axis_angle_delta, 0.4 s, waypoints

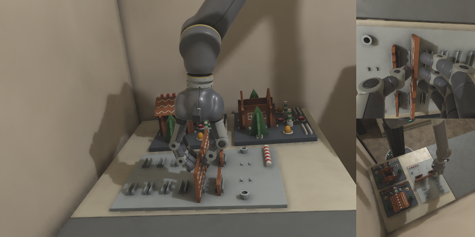R 684 83 95, 13 -2 -99, 98 -13 13, 13, tips 0 -19 176, 30 17 178, 0 17 178, -30 16 178. Base. Camera 650 856 446, 9 -95 -30, -99 -5 -13

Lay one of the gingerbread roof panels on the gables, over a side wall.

position: 0.0 0.0 -1.3; rotation: -0.03 -0.98 0.17 0.1; gripper: 1.3; thumb: 0.0 0.0 -0.1; index: 0.0 -0.1 0.0; middle: 0.0 0.0 0.0; ring: 0.0 0.0 0.0
base: 0.0 0.0 0.0
